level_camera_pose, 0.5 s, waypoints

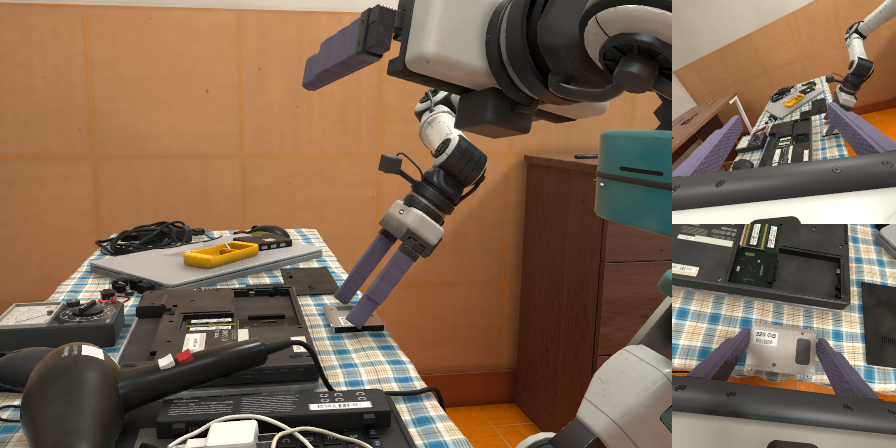R 22 270 885, -60 80 -9, -15 0 99, 99. L 48 -17 522, -37 12 92, 91 23 34, 128. Camera 293, 0 17 99, 100 0 0
R505567471440580491485500599099 L512496380463512592591523534128

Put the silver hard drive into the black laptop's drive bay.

R501556471440580491485500599093
